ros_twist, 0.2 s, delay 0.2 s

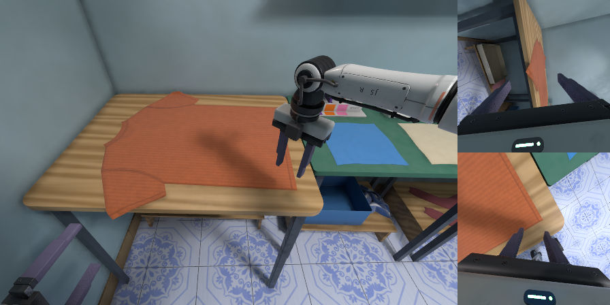R 577 -151 903, 0 0 -100, -65 -76 0, 55. L 351 338 843, 98 0 -21, 21 0 98, 128. Base. Head 2 42. Camera 153 3 1332, 74 3 -67, 4 -100 0

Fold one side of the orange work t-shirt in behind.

right_twist: {linear: {x: 0.022, y: -0.010, z: -0.050}, angular: {x: 0.00, y: -0.02, z: -0.12}}
right_gripper: {position: 0.055}
left_twist: {linear: {x: 0.000, y: 0.000, z: 0.000}, angular: {x: 0.00, y: 0.00, z: 0.00}}
left_gripper: {position: 0.128}
cmd_vel: {linear: {x: 0.000, y: 0.000}, angular: {z: 0.00}}
head: {pan: 0.00, tilt: 0.00}
